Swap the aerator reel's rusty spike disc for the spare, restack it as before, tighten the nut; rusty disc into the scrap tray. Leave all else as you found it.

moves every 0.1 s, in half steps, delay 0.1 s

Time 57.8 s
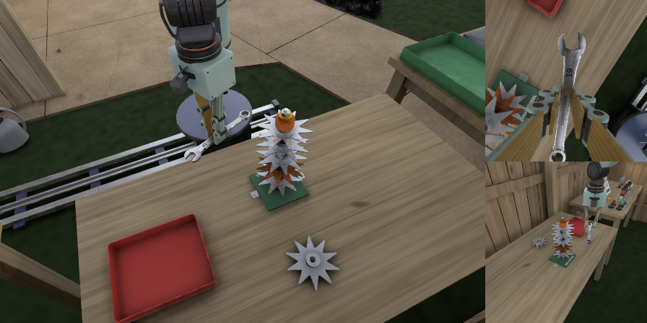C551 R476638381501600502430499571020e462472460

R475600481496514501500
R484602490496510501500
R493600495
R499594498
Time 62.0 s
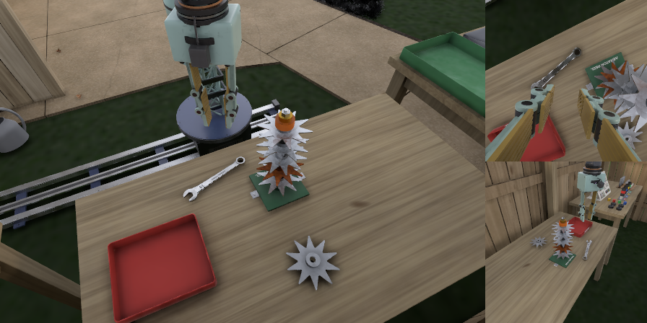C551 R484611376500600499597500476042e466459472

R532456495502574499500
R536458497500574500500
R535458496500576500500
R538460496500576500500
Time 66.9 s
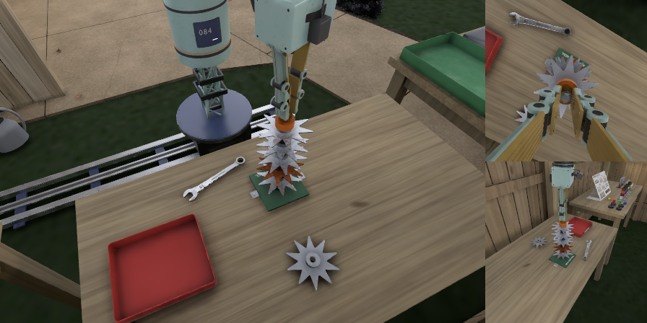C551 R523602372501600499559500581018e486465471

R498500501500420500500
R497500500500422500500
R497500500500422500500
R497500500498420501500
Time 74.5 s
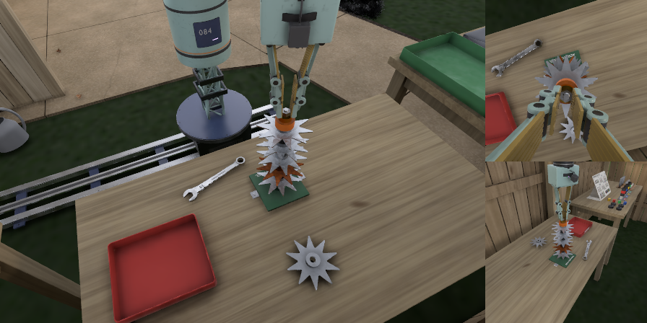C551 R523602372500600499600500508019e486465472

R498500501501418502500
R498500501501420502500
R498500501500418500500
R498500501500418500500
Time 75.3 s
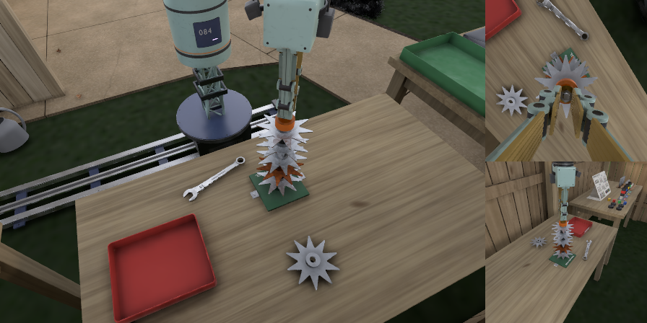C551 R523602372500600500518500598019e486465471

R497500500500420500500
R497500500500418500500
R497500500498418501500
R497500500498418501500
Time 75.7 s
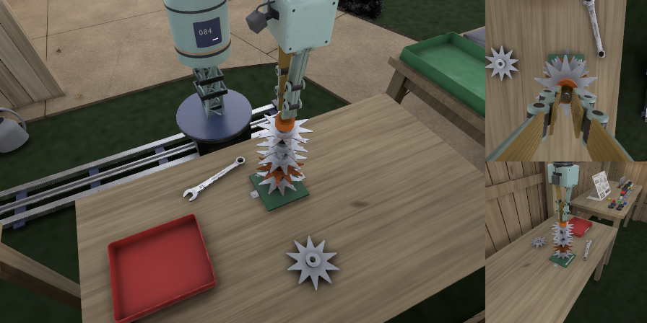C551 R523602372501600500464500593019e486465471

R497500500500418500500
R497500500500418500500
R496500498500420500500
R497500500498418501500
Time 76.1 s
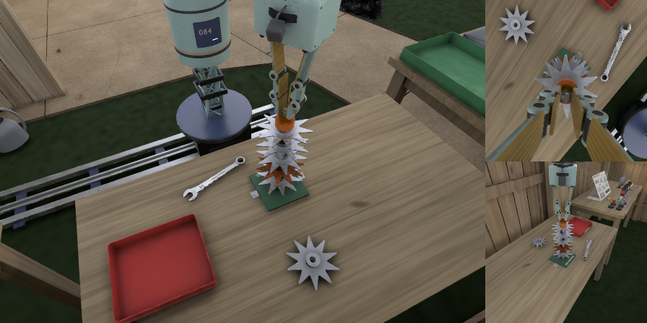C551 R523602372501600501413500549019e486465471

R499500498498418501500
R499500498498424501500
R498500497500434500510
R499500498500454500508
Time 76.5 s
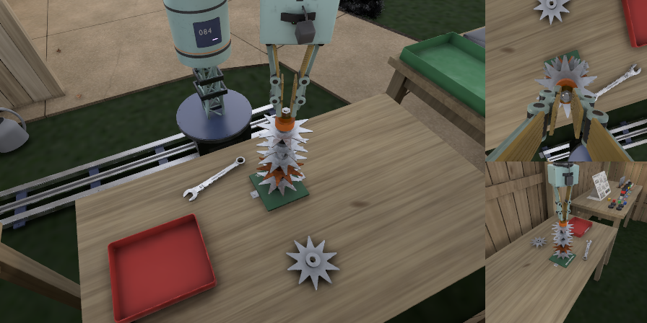C551 R523602372500600500400500500019e486465472

hold
R499500498
hold
R500500500500522500500
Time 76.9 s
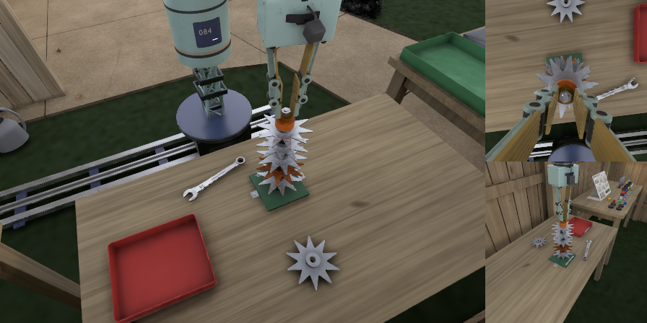C551 R523602372500600500401500486027e486465471

R500500500500554500500
R500500500500576500500
R500500500500582500500
R500500500500582500500
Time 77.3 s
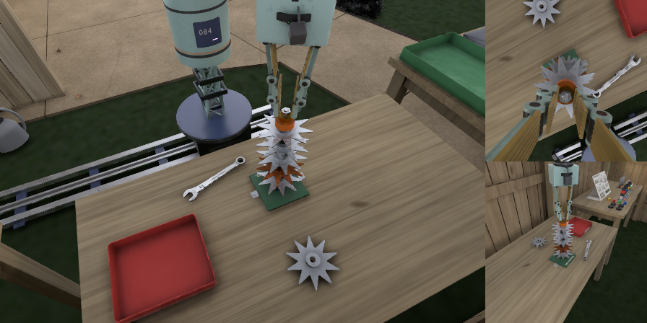C551 R523602372500600500406500535027e486465471

R500500500500582500500
R500500500500582500500
R500500500500580500500
R500500500500580500500
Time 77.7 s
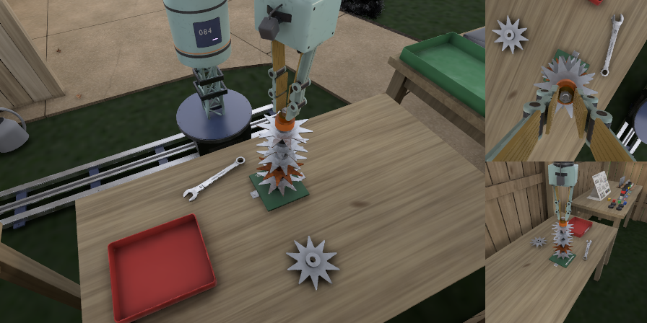C551 R523602372501600500444500583027e486465472

R500500500500582500500
R500500500500582500500
R500500500500582500500
R500500500501580502500
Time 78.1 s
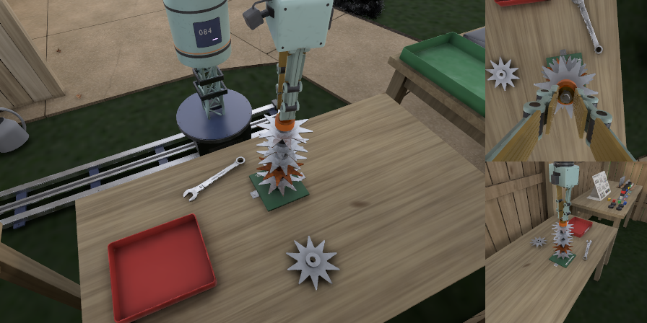C551 R523602372501600500494500600027e486465472

R500500500501582502500
R502500499500582500500
R500500500500582500500
R500500500500580500500
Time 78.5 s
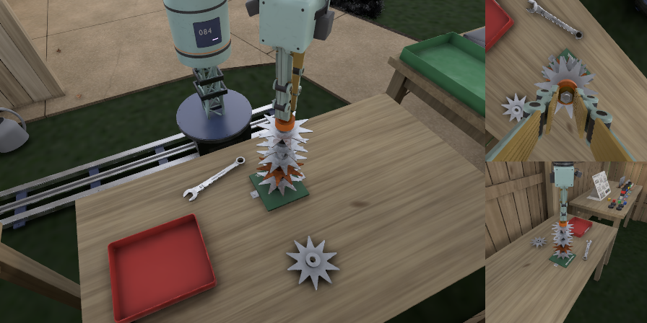C551 R523602372500600500560500580027e486465472

R500502500500580500500
R501500502500582500500
R500500500500582500500
R500500500500580500500
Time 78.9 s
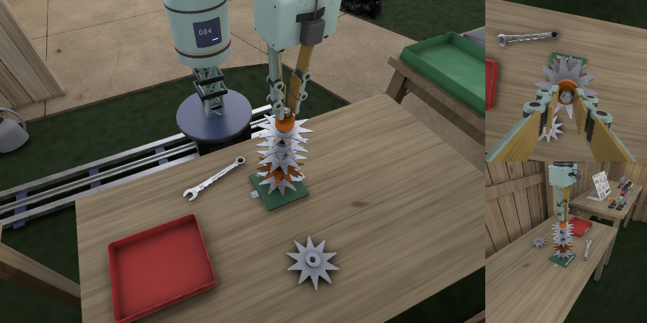C551 R523602372500600500595500530027e486465472

R500500500500580500500
R500500500500582500500
R500500500500582500500
R500500500500580500500
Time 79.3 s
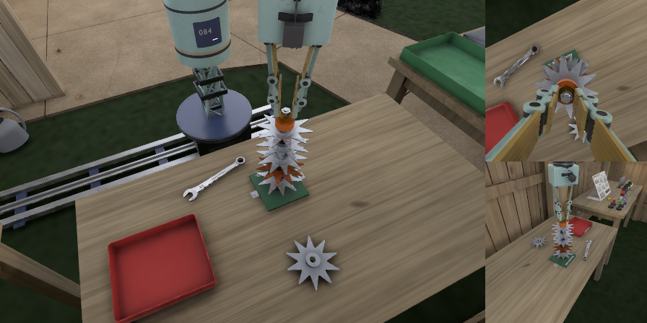C551 R523602372500600500595500470027e486465472

R500500500500580500500
R500500500500582500500
R500500500500582500500
R500500500500582500500
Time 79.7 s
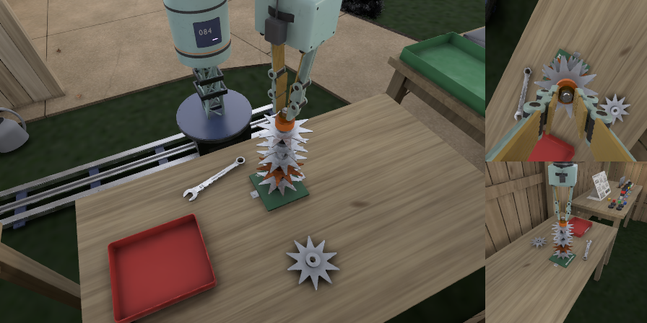C551 R523602372500600500560500420027e486465472

R500500500500580500500
R500500500500580500500
R500500500500580500500
R500500500500578500500
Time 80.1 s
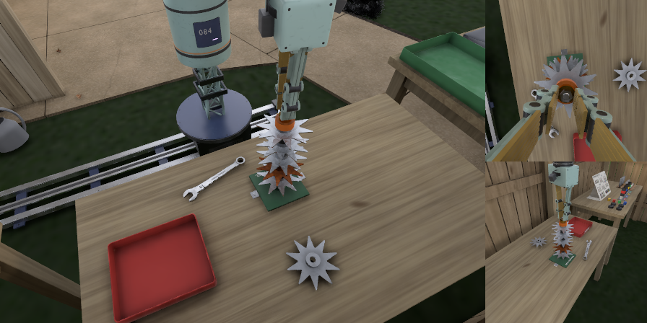C551 R523602372500600500503500400027e486465471

R500500500500572500500
R500500500500556500500
R500500500500530500500
hold
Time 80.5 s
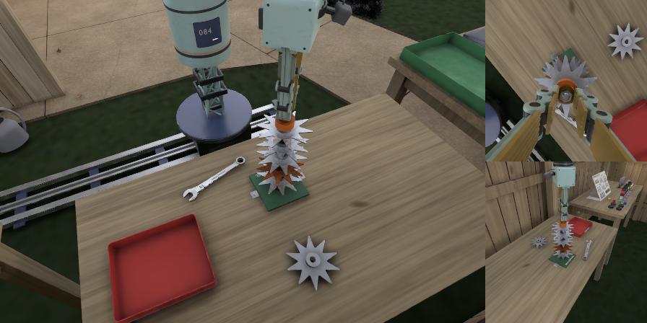C551 R523602372500600500463500407027e486465471

hold
hold
R500500500500500500486
hold
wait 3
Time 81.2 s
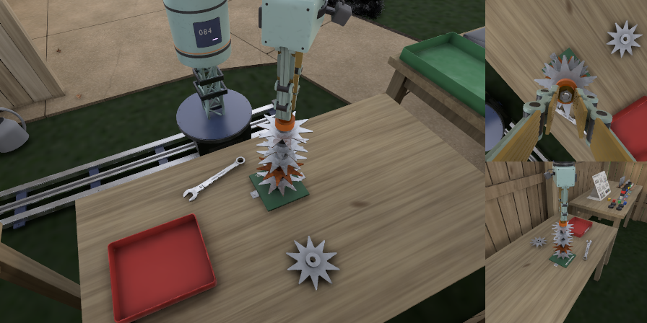C551 R523602372500600500463500407027e486465471

hold
hold
hold
R500500500500490500500
R500500500500458500500
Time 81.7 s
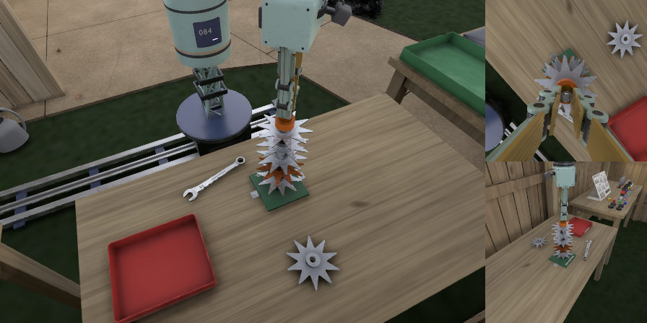C551 R523602372500600500463500407019e486465471

R500500500500430500500
R500500500500420500500
R500500500500420500500
R500500500500420500500
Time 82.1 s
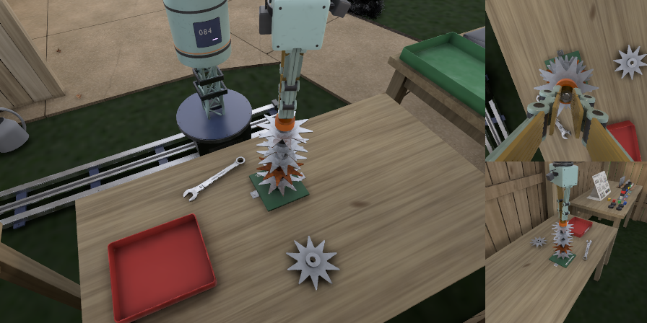C551 R523602372500600500513500401018e486465471

R500500500500418500500
R500500500500418500500
R500500500500418500500
R500500500500418500500
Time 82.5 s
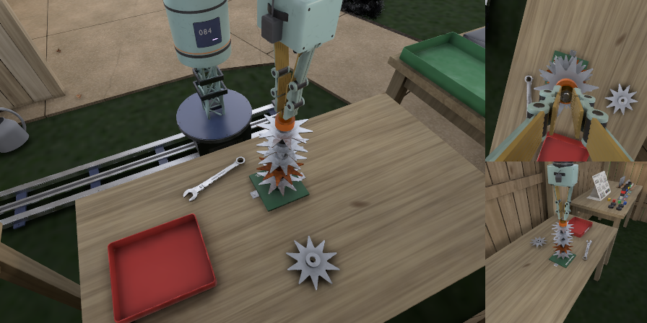C551 R523602372500600500563500422018e486465471

R500500500500418500500
R498500501500420500500
R498500501500420500500
R498500501500418500500
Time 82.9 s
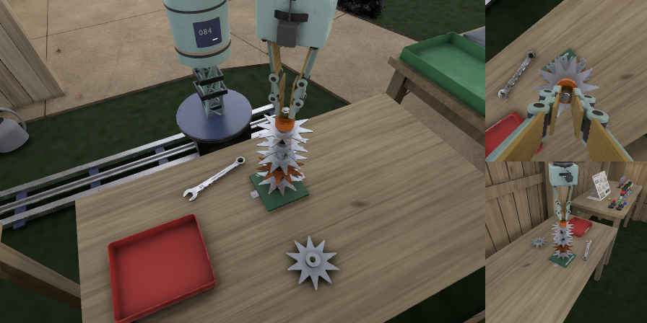C551 R523602372500600500598500480019e486465472

R498500501500418500500
R498500501500420500500
R498500501500418500500
R498500501500418500500
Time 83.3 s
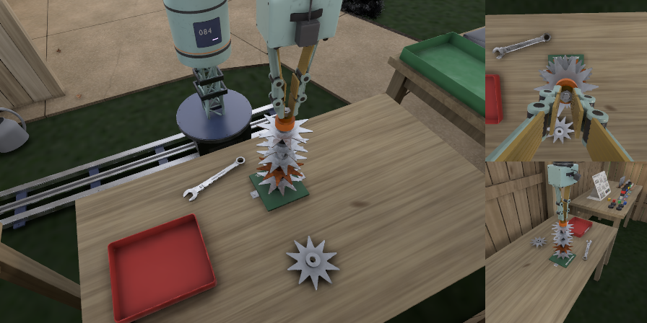C551 R523602372500600499591500541019e486465472

R498500501500420500500
R498500501501420502500
R498500501501418502500
R498500501500418500500
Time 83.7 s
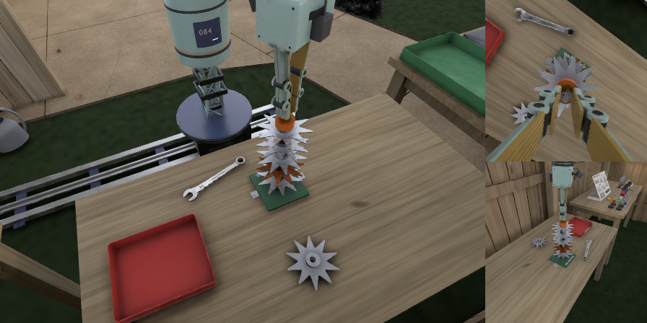C551 R523602372500600500558500582019e486465472

R497500500500418500500
R497500500500418500500
R497500500500420500500
R497500500500420500500
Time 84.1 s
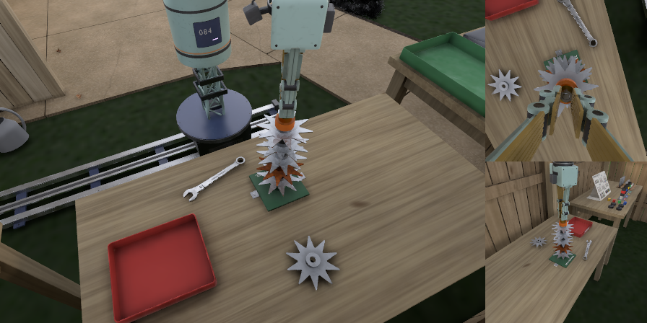C551 R523601372501600500491500600019e486465472

R497500500498418501500
R497500500498418501500
R497500500498418501500
R497500500500418500500
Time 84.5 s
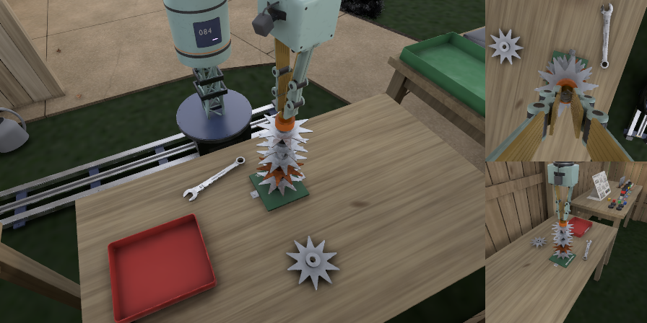C551 R523601372501600500441500581019e486465472

R499500498500420500500
R499500498501420502500
R499500498498420501500
R499500498498426501500
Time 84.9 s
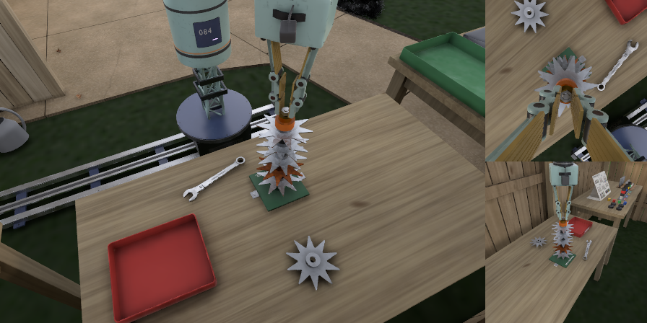C551 R523601372500600501405500532019e486465471

R499500498498436501510
R499500498500460500508
R499500498500484500500
hold
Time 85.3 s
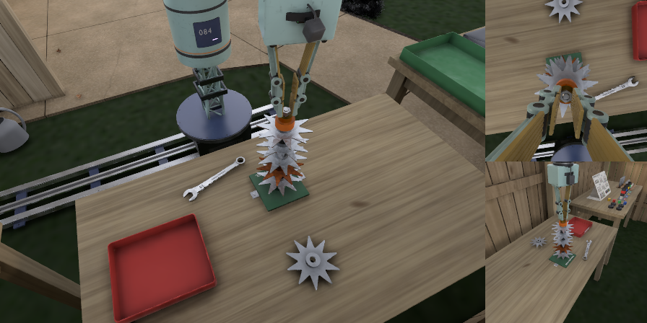C551 R523601372500600500401500487024e486465472

R500500500500504500500
R500500500500528500500
R500500500500560500500
R500500500500578500500
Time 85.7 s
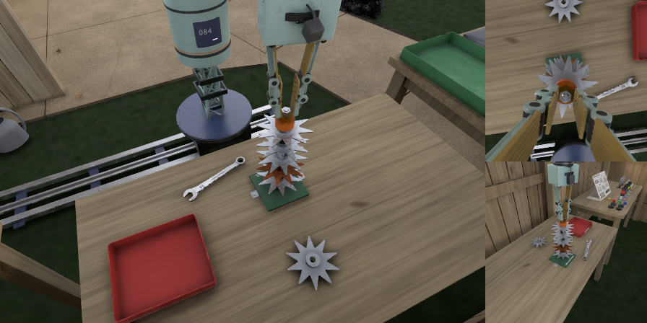C551 R523601372500600500400500500027e486465471

R500500500500582500500
R500500500500582500500
R500500500500582500500
R500500500500582500500
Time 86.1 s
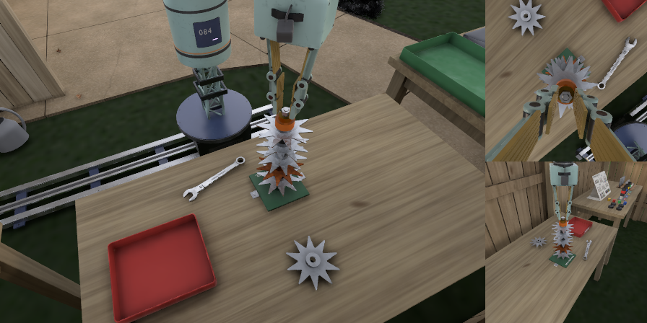C551 R523601372500600500414500551027e486465472

R500500500500582500500
R500500500500582500500
R500500500500582500500
R500500500500580500500
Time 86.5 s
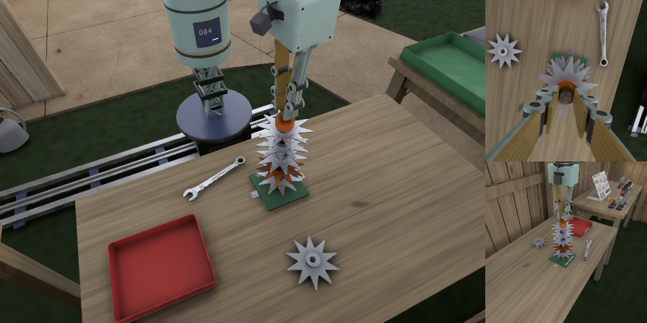C551 R523601372500600500460500592027e486465472

R500500500500580500500
R500500500500582500500
R500500500500582500500
R500500500500580500500
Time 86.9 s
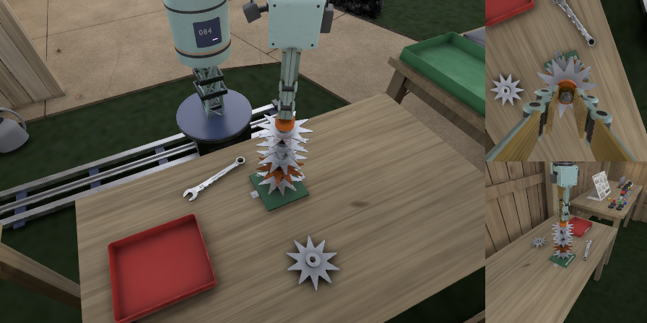C551 R523601372500600500528500596027e486465472

R500500500500580500500
R500500500500582500500
R500500500500582500500
R500500500500580500500
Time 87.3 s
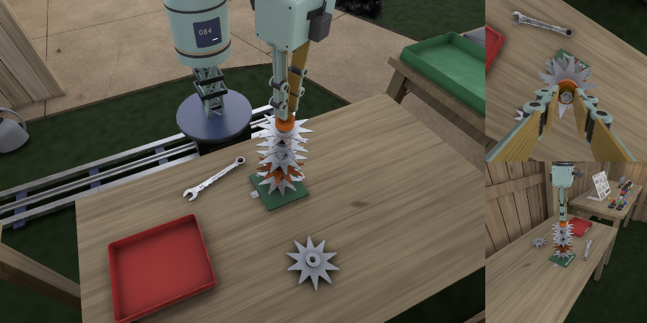C551 R523601372500600500574500568027e486465472

R500500500500580500500
R500500500500582500500
R501500502500582500500
R500500500500582500500
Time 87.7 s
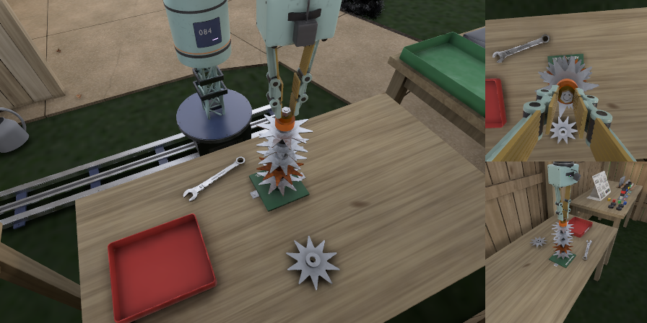C551 R523601372500600499599500513027e486465472

R500502500502582499500
R500500500502582499500
R500500500500582500500
R500500500500582500500
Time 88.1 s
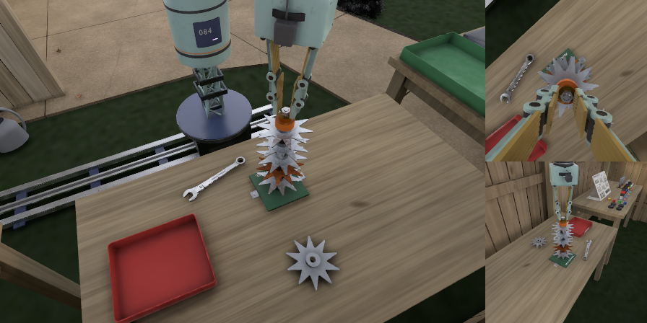C551 R523601372500600500584500446027e486465472

R500500500500580500500
R500500500500580500500
R500500500500582500500
R500500500500582500500
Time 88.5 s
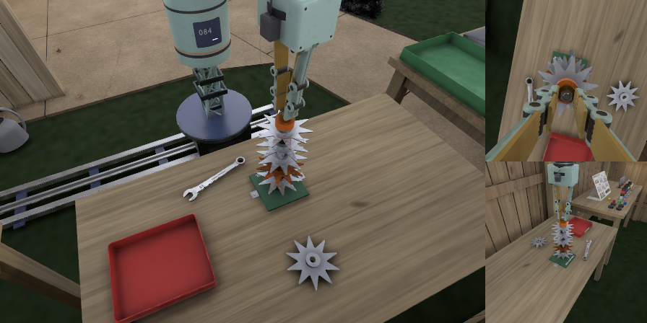C551 R523601372500600500538500407027e486465472

R500500500500582500500
R500500500500576500500
R500500500500568500500
R500500500500552500500
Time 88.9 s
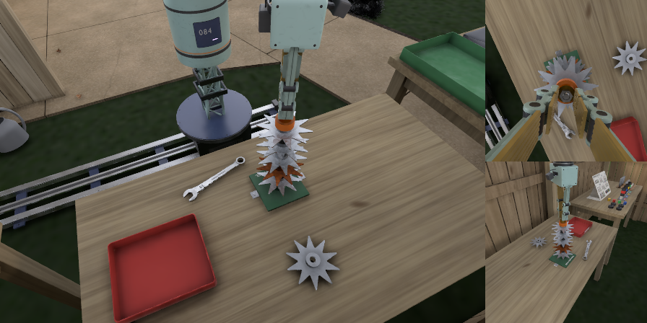C551 R523601372500600500486500401027e486465472

hold
R500500500500506500500
hold
hold
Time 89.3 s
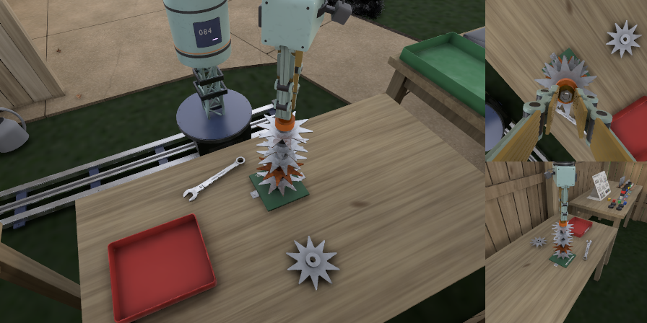C551 R523601372500600500462500407027e486465472

R500498500500498500486
hold
R500500500
hold
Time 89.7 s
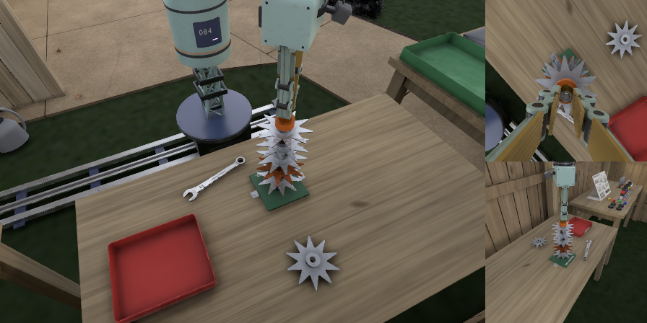C551 R523601372500600500463500407019e486465472

R500500500500484500500
R500500500500452500500
R500500500500428500500
R500500500500420500500
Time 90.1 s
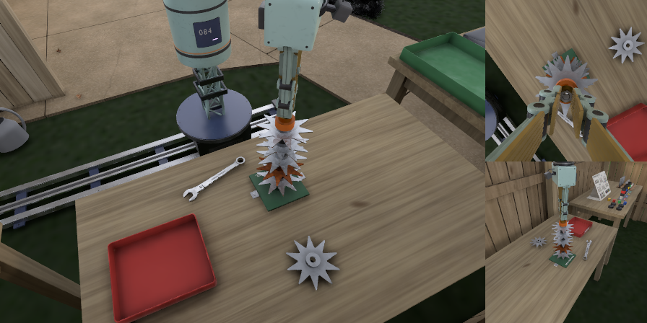C551 R523601372500600500479500402018e486465472

R500500500500418500500
R500500500500418500500
R500500500500420500500
R500500500500420500500
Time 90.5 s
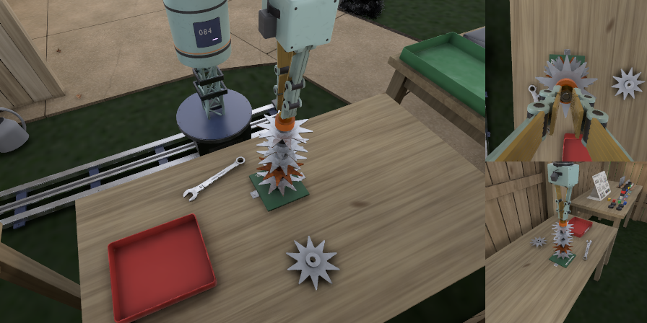C551 R523601372500600500539500408018e486465472

R500500500500418500500
R500500500500418500500
R498500501500418500500
R498500501500418500500
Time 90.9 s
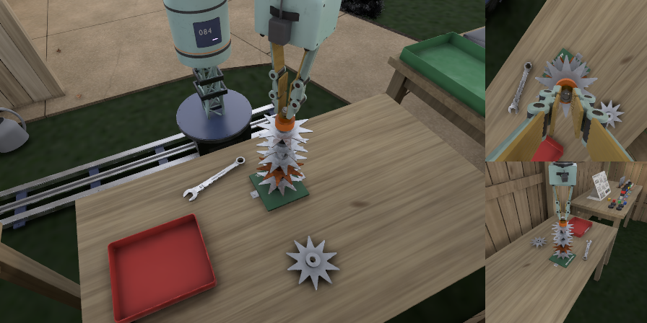C551 R523601372500600500589500454018e486465472

R498500501500418500500
R498500501500420500500
R498500501500420500500
R498500501500418500500
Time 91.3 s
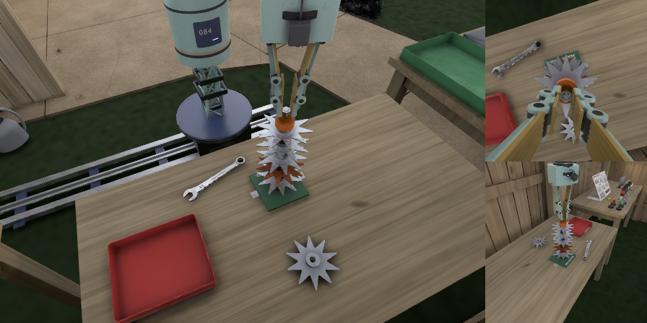C551 R523601372500600500599500514018e486465472

R498500501500418500500
R498500501500418500500
R498500501500420500500
R498500501500418500500
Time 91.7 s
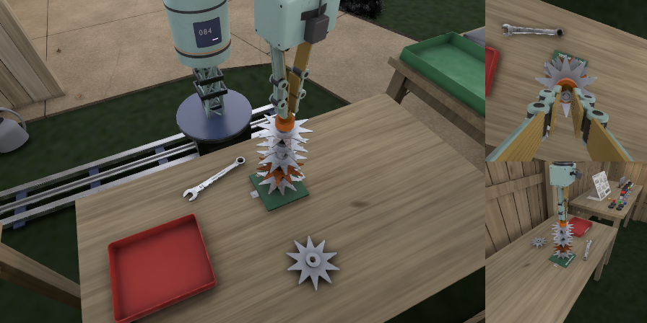C551 R523601372500600500577500563019e486465472

R498500501500418500500
R497500500501420502500
R497500500501418502500
R497500500500418500500
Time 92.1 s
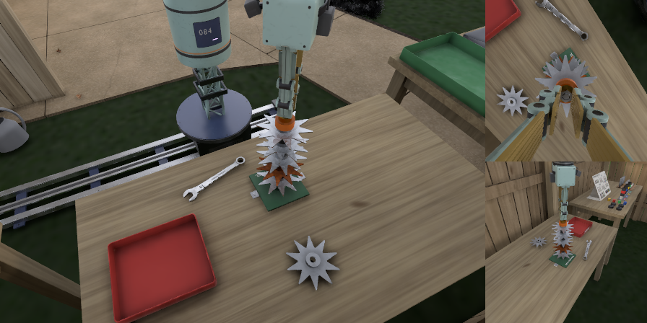C551 R523601372501600500527500596019e486465472

R497500500500418500500
R497500500500420500500
R497500500498418501500
R497500500498418501500
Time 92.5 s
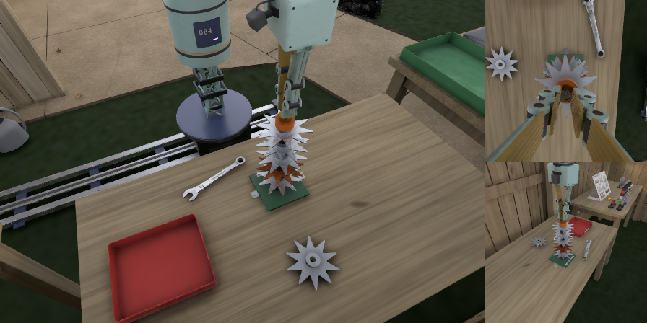C551 R523601372501600501459500591018e486465472

R497500500500418500500
R497500500500420500500
R497500500500420500500
R499500498498418501500
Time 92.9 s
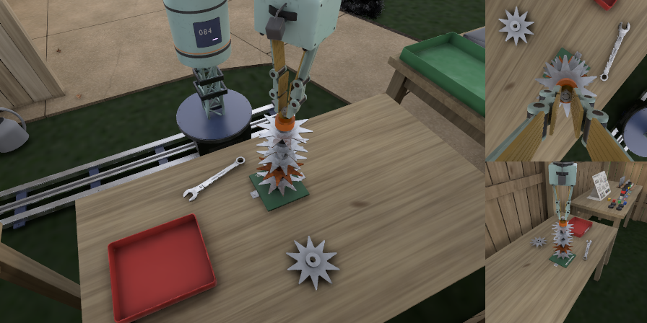C551 R523601372501600501418500557019e486465472

R499500498498420501500
R499500498500428500500
R499500498500440500510
R499500498500464500508
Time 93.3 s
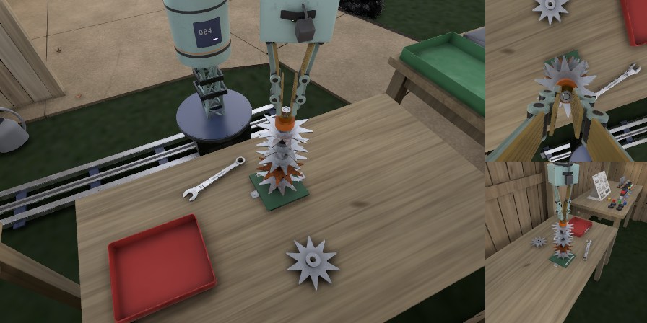C551 R523601372500600501400500496019e486465472

hold
hold
R500500500500506500500
R500500500498534501500
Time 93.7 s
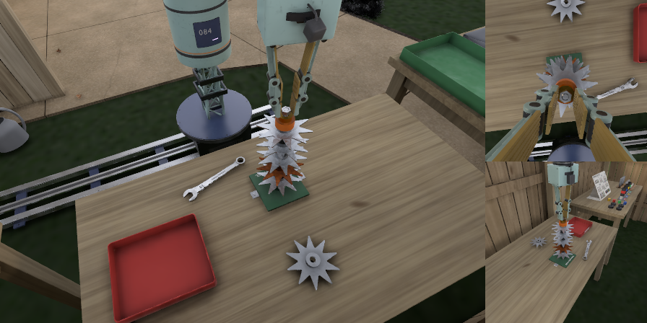C551 R523601372500600501401500486027e486465471

R500500500498566501500
R500500500500580500500
R500500500500582500500
R500500500500582500500
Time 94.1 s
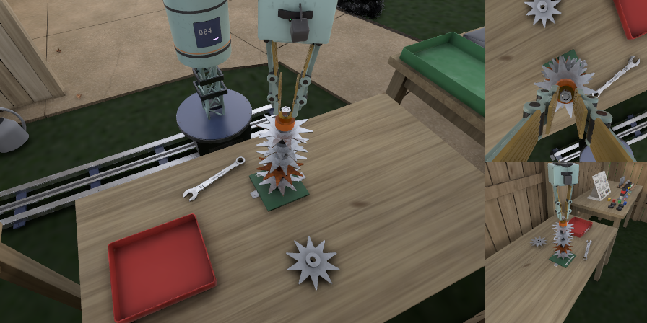C551 R523601372500600500403500526027e486465472

R501498502500582500500
R500500500500582500500
R500502500500582500500
R500500500500580500500
